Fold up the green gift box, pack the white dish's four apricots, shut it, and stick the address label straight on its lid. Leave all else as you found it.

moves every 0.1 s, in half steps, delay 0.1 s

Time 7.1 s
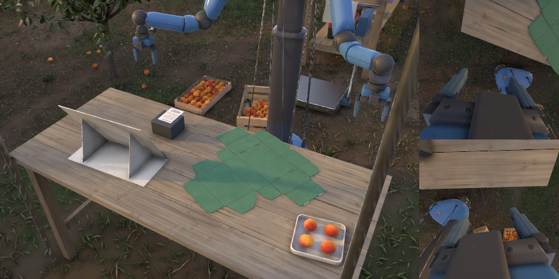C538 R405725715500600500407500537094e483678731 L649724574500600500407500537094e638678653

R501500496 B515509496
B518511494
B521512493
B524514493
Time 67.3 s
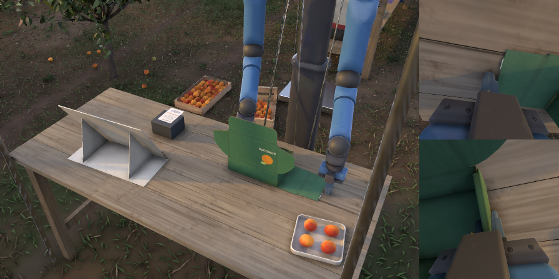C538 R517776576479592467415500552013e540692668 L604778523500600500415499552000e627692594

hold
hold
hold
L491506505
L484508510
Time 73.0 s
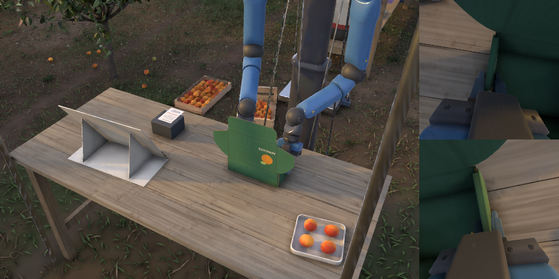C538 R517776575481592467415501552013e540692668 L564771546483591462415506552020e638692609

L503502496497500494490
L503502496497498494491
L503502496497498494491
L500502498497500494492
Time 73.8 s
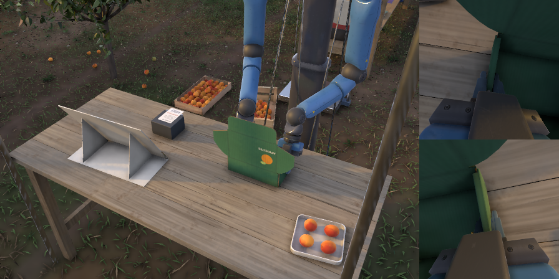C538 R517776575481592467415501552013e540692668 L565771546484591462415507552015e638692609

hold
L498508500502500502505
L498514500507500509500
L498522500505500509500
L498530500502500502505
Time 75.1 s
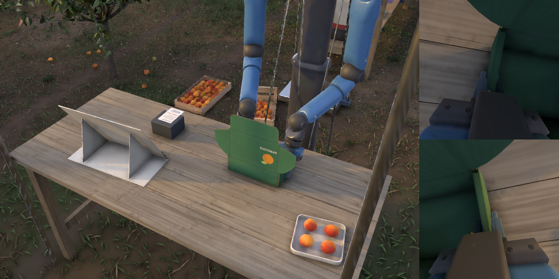C538 R517776575480592467415500552013e540692667 L565776547480592467415500552014e636692608

R496508497 L497526495
R497502495496500501500 L497514495495500503500
R497498495 L495504495
R495496495 L495498495
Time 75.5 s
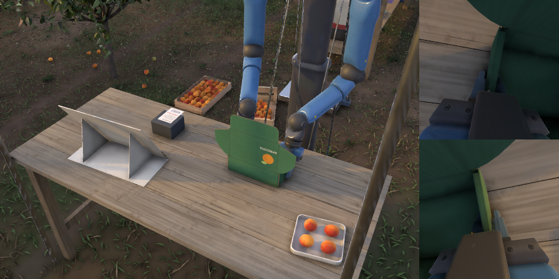C538 R517776575480592467415500552030e540692668 L565776547480592467415500552027e637692608

R496494497 L494492497
R500486500498500502500 L500482500
R503478505 L505466505
R505464509 L509444511
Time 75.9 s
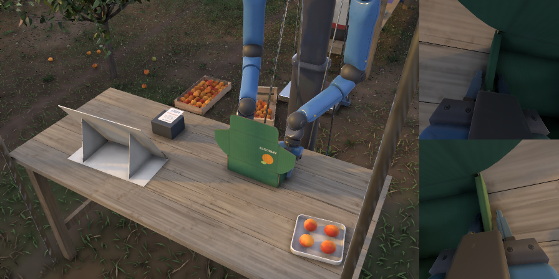C538 R516773575479592466415500552032e540692670 L564773546479592466415500552032e639692610

R507450511 L510426516500500500525
R508440513 L512414518
R508430513500500500497 L514412512
R508428515498496498500 L528426488502500500500
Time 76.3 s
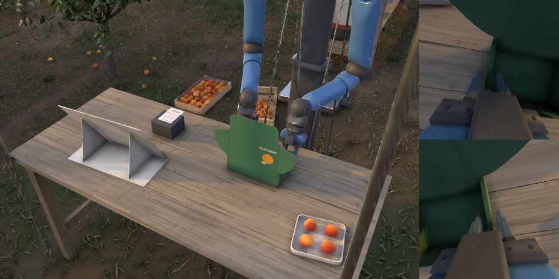C538 R518761578479591466415500552032e541691676 L566756550479592466415500552043e646691614

R502432516498492498500 L544450460506500499500
R475454521498488498500 L553482437508496499500
R448478527499482496500 L553508425510492499500
R433498529501480494500 L550524420510492499500
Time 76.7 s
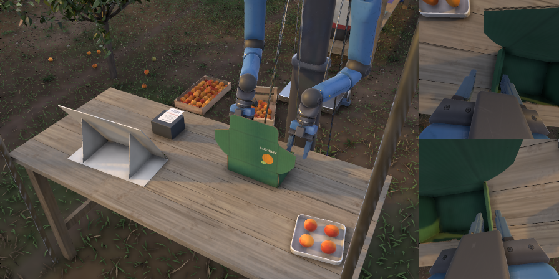C538 R515749582484591463411502545029e545690681 L577747540480593470414498551057e641691616

R431510529501482496500 L544530417508492499500
R431514529501482496500 L538532414508490497500
R435516531501482496500 L533530412506490497500
R444512528500482498500 L518524414505492497500
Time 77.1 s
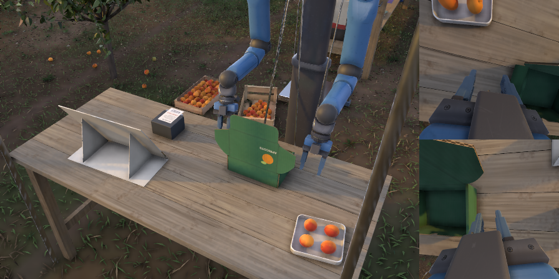C538 R502750588492592461406506534029e550690677 L585753524482595475411495545057e633692609

R454510526500484498500 L505516422501494494500
R465508519500488498500 L494506441497498492500
R478506513500492500500 L489500464
R491502509500496500500 L492498485498500498500
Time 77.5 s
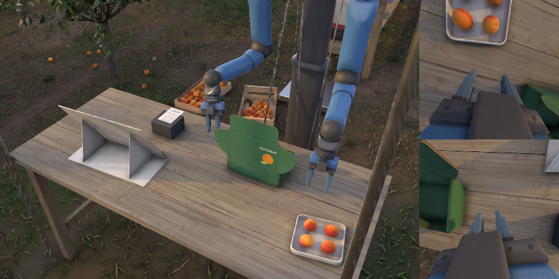C538 R491752593499592460403509522029e550691671 L587757507486596476409498542057e627692595

L499498496
hold
hold
hold
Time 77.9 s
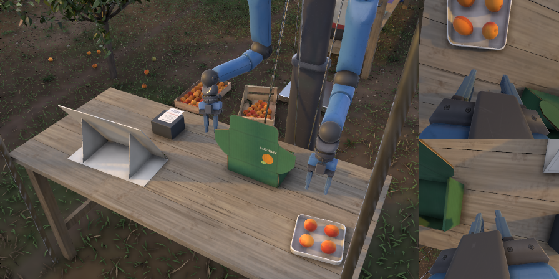C538 R490752594500592460402509520029e550691670 L586756505487596475409499542057e625692592

hold
L502500502
L503498505
hold
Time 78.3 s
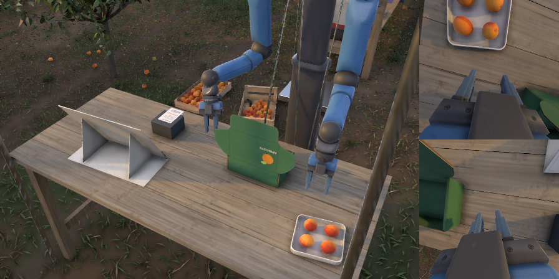C538 R490752594500592460402509520029e550691670 L586757505487596475409499542057e626692593

R500500500
hold
hold
B502503500
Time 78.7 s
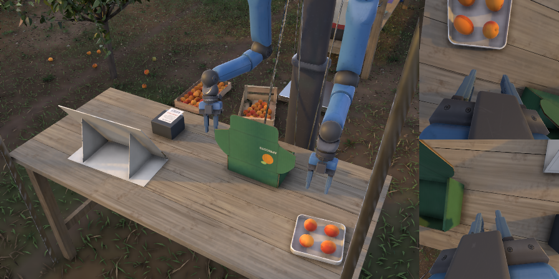C538 R490752594500592460402509520029e550691670 L586756505487596475409499542057e626692593

B508511499
B516520498
B519523497
B514518498
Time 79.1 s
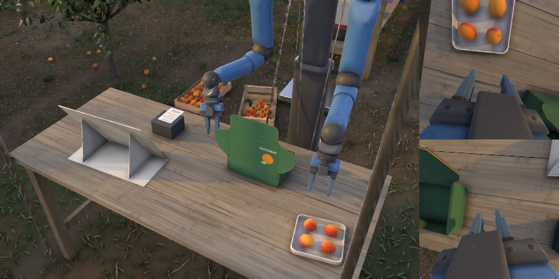C538 R492752587500592460403509521029e553691662 L588756498487596475409499542057e629692585

hold
hold
hold
hold
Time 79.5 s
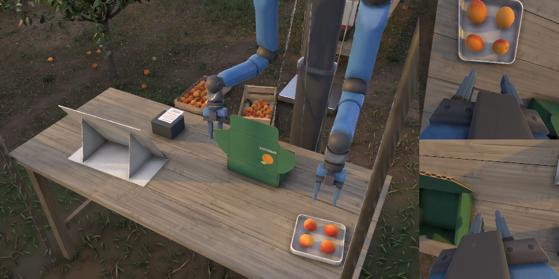C538 R494753583499592460403508521029e554691659 L590757494487596475409499542057e630692582

hold
hold
hold
hold
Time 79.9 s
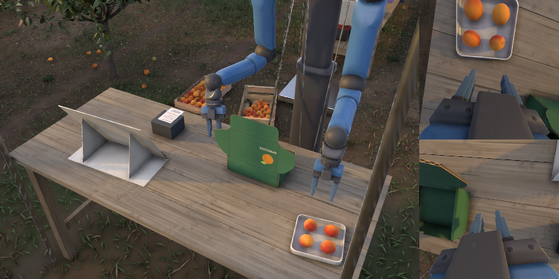C538 R493753584499592460403509521029e554691660 L589757495487596475409499542057e629692583

hold
hold
hold
R500498502e500506500 L500496502e500508500
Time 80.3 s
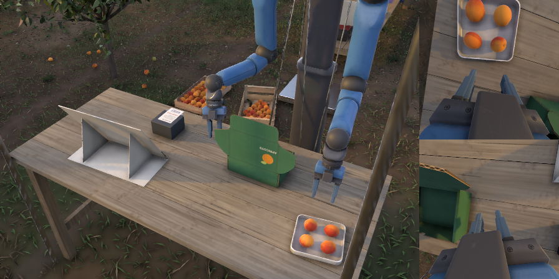C538 R493752584499592460403509521029e554691659 L589756495487596475409499542057e630692582

Re502516500 Le500516502
Re502526500 Le500526502
Re500532500 Le500532500
R500498500e500534500 Le500534500
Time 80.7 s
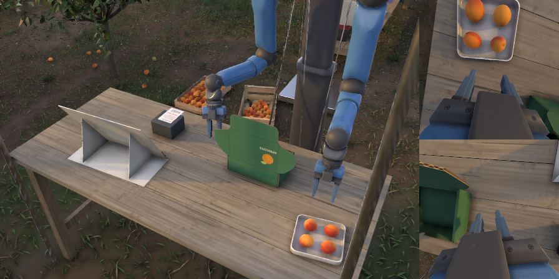C538 R493752584499592460403508521029e554696660 L590756495487596475409499542057e630697583

Re500532500 L500498502e500532500
R500500502e498530500 Le500528498
Re498524500 Le498522498
L500502498
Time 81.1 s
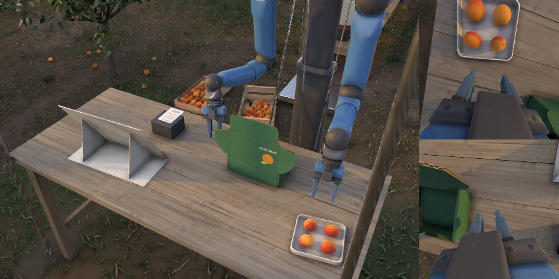C538 R493752584499592460403509521029e554702660 L589756495487596475409499542057e630702583

hold
hold
hold
L502500488500498500500
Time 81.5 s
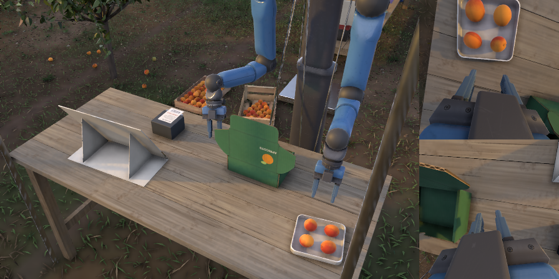C538 R493752584499592460403509521029e554703660 L590756495487596475409499542057e630703583

L506504473502496498500
L511510453504494499500
L513514437506492497500
L516516430506490497500
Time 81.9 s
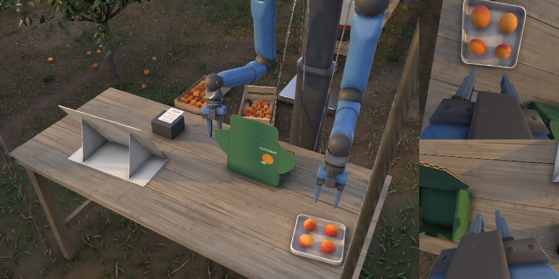C538 R493752584499592460403509521029e554703660 L591758487489597477408499539057e628702577

L515516433506490497500
L511514451505492497500
L506510469501494496500
L504504486
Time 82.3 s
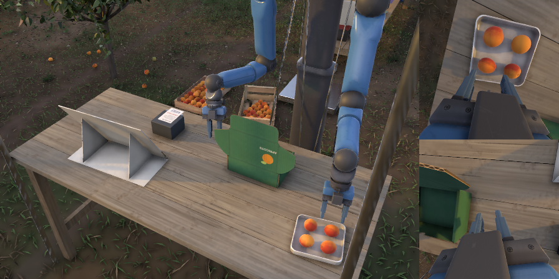C538 R493752584499592460403509521029e554703660 L594762474493598481405500532057e624697561

hold
L500500502
R500500500
hold
hold
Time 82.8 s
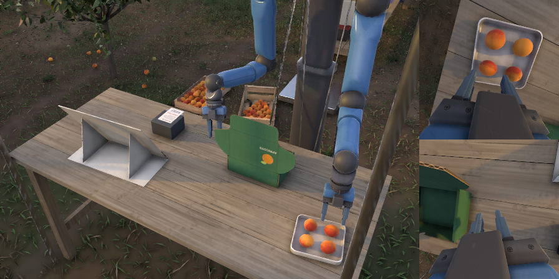C538 R493753584499592460403509521029e554703660 L594762474494598480405500532057e623697561

L500498500
L500496500
hold
hold
hold
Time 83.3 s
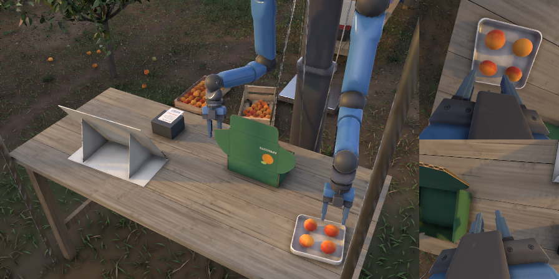C538 R493753584499592460403509521029e554703660 L594761473494598480405500532057e623697561

L499510494
L497522490
L496534487
L496540487
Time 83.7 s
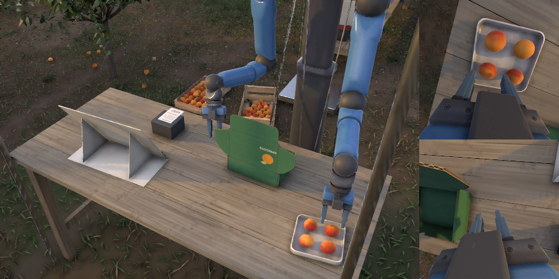C538 R493752584499592460403509521029e554703660 L594766472494598480405500532057e623696558

L497536492
L499526494
L500516498
L500504500
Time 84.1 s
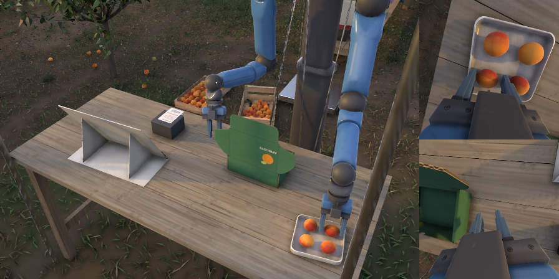C538 R493753584499592460403509521029e554703660 L593773470494598480405500532057e622695555

hold
L500498500500500500497
hold
L500500500
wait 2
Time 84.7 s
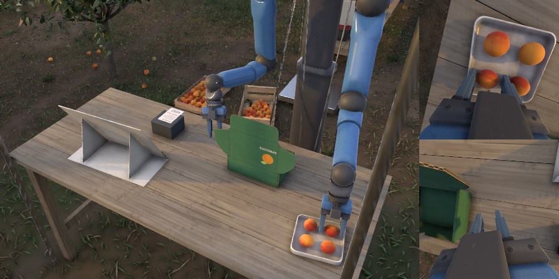C538 R493753584499592460403509521029e554703660 L593772470494598480405500532057e622695555

L500500502500500500497
hold
L500498500500500500497
hold
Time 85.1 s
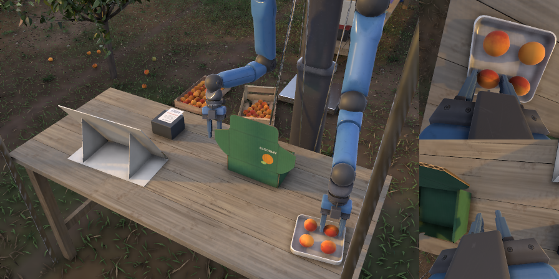C538 R493753584499592460403509521029e554703660 L593773470494598480405500532048e622695555

L500500500500500500497
L500500500
L500500500500500500497
hold
hold
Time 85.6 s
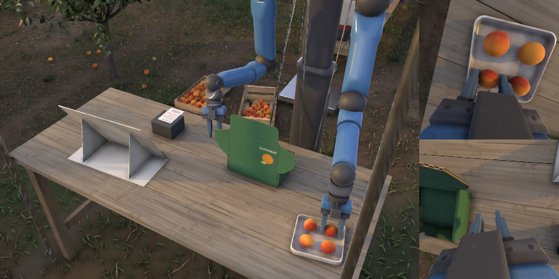C538 R493753584499592460403509521029e554703660 L593773470494598480405500532044e622695555

L500498500500500500497
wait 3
L500484500
L501464504
L505444519500502500500
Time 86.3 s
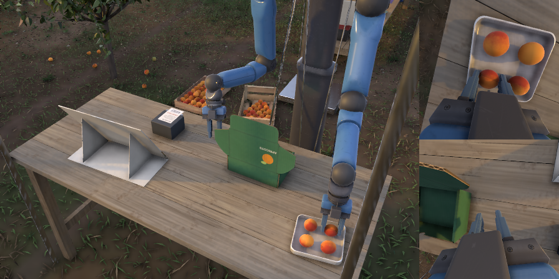C538 R493753584499592460403509521029e554703660 L593771470494598480405500532044e622695555

L511432538500504500500
L511432562500506500500
L511442582502506500500
L505448592502506500500
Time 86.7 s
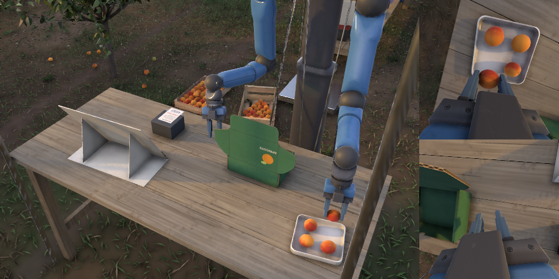C538 R493753584500592460403509521029e554703660 L595757478493598480406500534044e625699566

L497452594500506500500
L486458597500506502500
L476464598
L466470596500504500500
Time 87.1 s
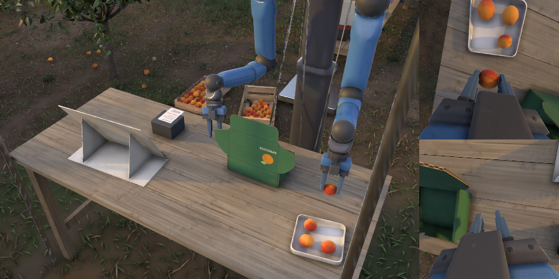C538 R493753584499592460403509521029e554703660 L594747499491598480408500539044e630703583

L461476593500504502500
L451482592
L443488589500502502500
L438494584
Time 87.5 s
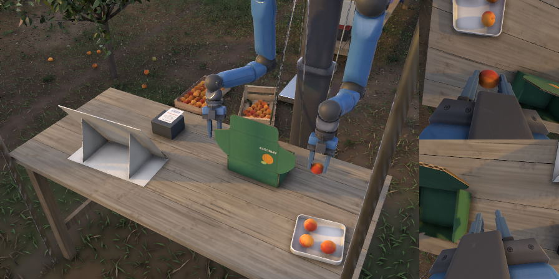C538 R493753584499592460403509521029e554703660 L586741519490597480409499540044e635704595

L432500581502502502500
L426506579
L423512574502502500500
L418518569502504498500
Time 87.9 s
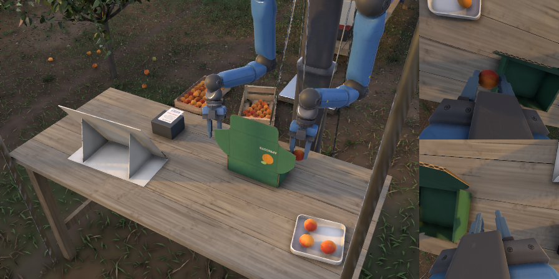C538 R493752584499592460403509521029e554703660 L571740537489597480409499542044e638704597

L416524565504504499500
L415530559504506499500
L412536552506506499500
L411542546508508497500
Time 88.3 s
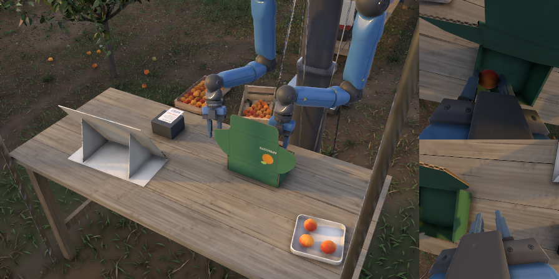C538 R493753584499592460403509521029e554703660 L551747553490598482411499545044e628704591

L414548540509510495500
L419558533509510495500
L432566523509510495500
L460568513506506497500
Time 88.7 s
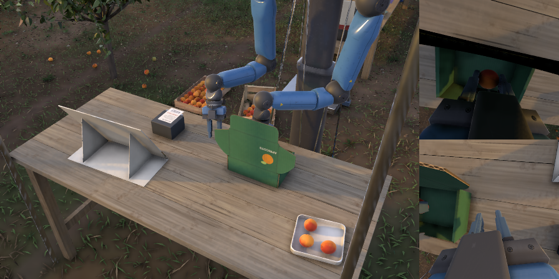C538 R493753584499592460403509521029e554703660 L534756560493599488413500550044e616702588

L485566504
L498554502
L502538500500500500515
L502518500
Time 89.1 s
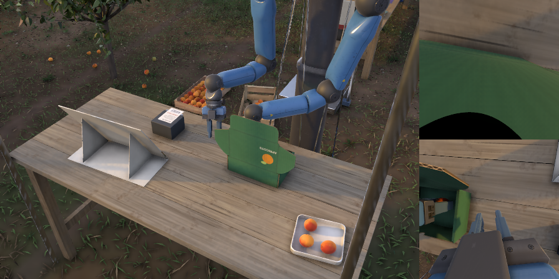C538 R493753584500592460403509521029e554703660 L529770562495599491415500552044e609700587

L500506500
hold
hold
L500498500
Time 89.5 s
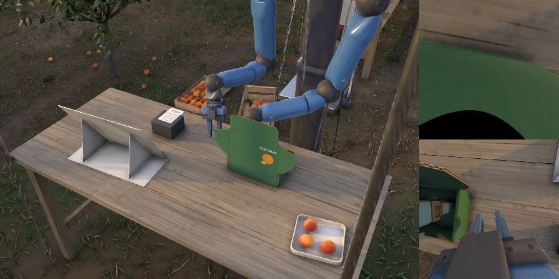C538 R493753584500592460403509521029e554703660 L529773562495599491415500552059e608700587

hold
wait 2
L500484500
L502464500500500500497
L508440497
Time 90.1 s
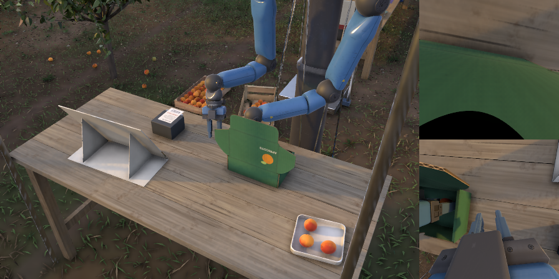C538 R493753584500592460403509521029e554703660 L529771562495599491415500552059e609700587

L521424491496500501500
L549430481492502503500
L577444470490502503500
L590454464492502501500
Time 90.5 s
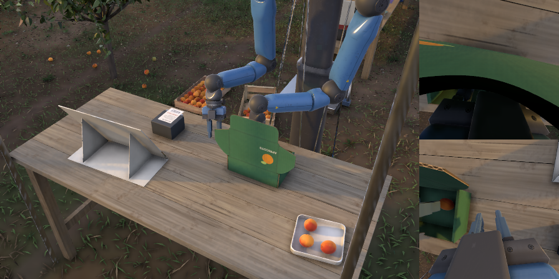C538 R493753584500592460403509521029e554703660 L537756559493599487415501553056e620703589

L590456460492500501500
L589458458
L587462454496500499500
L586468447
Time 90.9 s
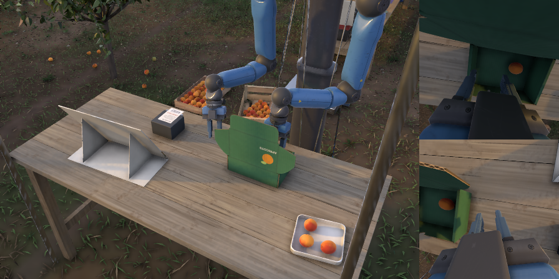C538 R493752584500592460403509521029e554703660 L557746550491598482415502553056e634704593

L585472443500500498500
L582478437502500498500
L577484426502498498500
L566494418504498499500
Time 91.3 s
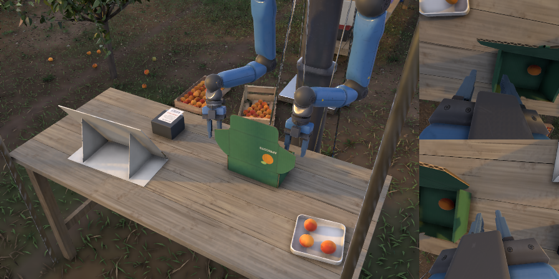C538 R493752584500592460403509521029e554703660 L575740537491598483415502553056e638704597

L555504411504496499500
L542516405502496498500
L526526401502496498500
L512536399500494500500
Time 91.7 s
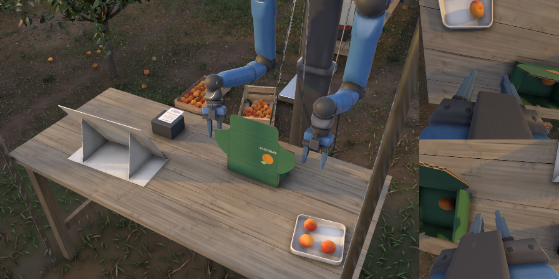C538 R493753584500592460403509521029e554703660 L586742517492599486414500551056e631704588

L500542401498494500500
L487548405498494502500
L477550408496494501500
L469550415494496503500
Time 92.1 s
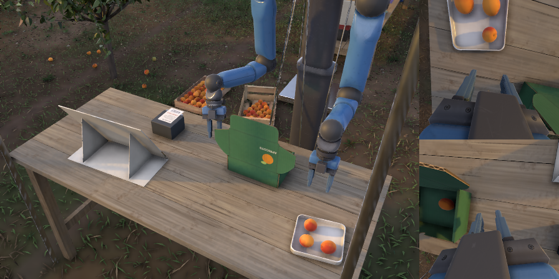C538 R493752584499592460403509521029e554703660 L585750498492599486412500548056e626702577

L468548425494496503500
L476538444496496501500
L483524463496498501500
L490512482
